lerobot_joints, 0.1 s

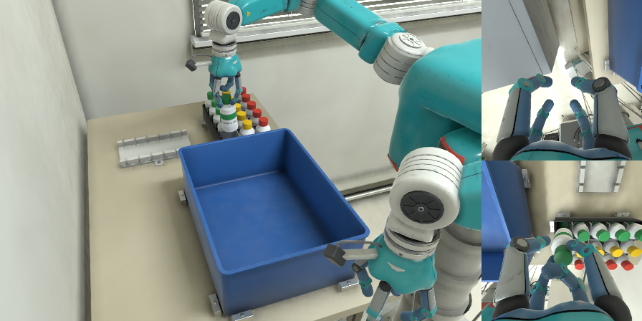R joints 96 105 -93 101 -73 86 -20, 383 -535 196, 0 0 -100, -84 -54 0, 1, tips 0 -31 123, 19 0 127, 0 -17 79, -18 0 126. L joints 116 45 -101 89 -61 77 -15, 482 123 200, -1 1 -100, 27 -96 -1, 43, tips 0 28 123, 28 0 123, 0 -28 123, -28 0 123. Torso joints 389. Base. Camera 818 296 693, -40 -69 -60, -86 50 -1
{"right_j1.pos": 96.1, "right_j2.pos": 105.2, "right_j3.pos": -93.1, "right_j4.pos": 100.6, "right_j5.pos": -73.0, "right_j6.pos": 86.3, "right_j7.pos": -19.9, "right_grip.pos": 1, "right_thumb_x.pos": 0.0, "right_thumb_y.pos": -31.5, "right_thumb_z.pos": 123.1, "right_index_x.pos": 18.8, "right_index_y.pos": 0.0, "right_index_z.pos": 126.9, "right_middle_x.pos": 0.0, "right_middle_y.pos": -17.0, "right_middle_z.pos": 79.4, "right_ring_x.pos": -17.9, "right_ring_y.pos": 0.0, "right_ring_z.pos": 126.1, "left_j1.pos": 115.5, "left_j2.pos": 44.8, "left_j3.pos": -100.5, "left_j4.pos": 89.3, "left_j5.pos": -60.8, "left_j6.pos": 76.7, "left_j7.pos": -14.6, "left_grip.pos": 34, "left_thumb_x.pos": 0.0, "left_thumb_y.pos": 28.1, "left_thumb_z.pos": 123.0, "left_index_x.pos": 27.8, "left_index_y.pos": 0.0, "left_index_z.pos": 123.1, "left_middle_x.pos": 0.0, "left_middle_y.pos": -28.0, "left_middle_z.pos": 123.3, "left_ring_x.pos": -28.1, "left_ring_y.pos": 0.0, "left_ring_z.pos": 123.0, "t1.pos": 389.0, "forward.pos": 0.0, "left.pos": 0.0, "turn_left.pos": 0.0}

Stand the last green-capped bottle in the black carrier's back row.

{"right_j1.pos": 94.6, "right_j2.pos": 104.9, "right_j3.pos": -93.7, "right_j4.pos": 101.0, "right_j5.pos": -73.4, "right_j6.pos": 84.2, "right_j7.pos": -19.9, "right_grip.pos": 1, "right_thumb_x.pos": 0.0, "right_thumb_y.pos": -31.6, "right_thumb_z.pos": 123.5, "right_index_x.pos": 10.8, "right_index_y.pos": 0.0, "right_index_z.pos": 123.9, "right_middle_x.pos": 0.0, "right_middle_y.pos": -16.9, "right_middle_z.pos": 79.4, "right_ring_x.pos": -10.2, "right_ring_y.pos": 0.0, "right_ring_z.pos": 124.0, "left_j1.pos": 115.6, "left_j2.pos": 44.8, "left_j3.pos": -100.5, "left_j4.pos": 89.3, "left_j5.pos": -60.8, "left_j6.pos": 76.7, "left_j7.pos": -14.6, "left_grip.pos": 34, "left_thumb_x.pos": 0.0, "left_thumb_y.pos": 27.9, "left_thumb_z.pos": 123.0, "left_index_x.pos": 28.1, "left_index_y.pos": 0.0, "left_index_z.pos": 123.0, "left_middle_x.pos": 0.0, "left_middle_y.pos": -28.1, "left_middle_z.pos": 123.3, "left_ring_x.pos": -28.0, "left_ring_y.pos": 0.0, "left_ring_z.pos": 123.1, "t1.pos": 389.0, "forward.pos": 0.0, "left.pos": 0.0, "turn_left.pos": 0.0}
